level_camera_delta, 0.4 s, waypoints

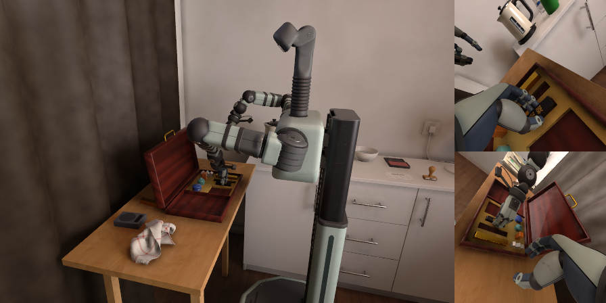R 5 473 1423, 0 100 -1, -77 0 -64, 40, tips 13 13 104, 20 66 105, 5 66 105, -8 34 55. L -12 609 1242, 3 100 1, -20 1 -98, 15, tips 12 -23 104, 21 -50 105, 5 -52 105, -9 -36 47. Base. Camera 637, 0 34 94, 100 -1 0

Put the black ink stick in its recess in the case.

R500500500500500500501t500500500i500500500m500500500r500500500 L500501500500500500508t500505500i500495500m500496500r500500500 B500500500
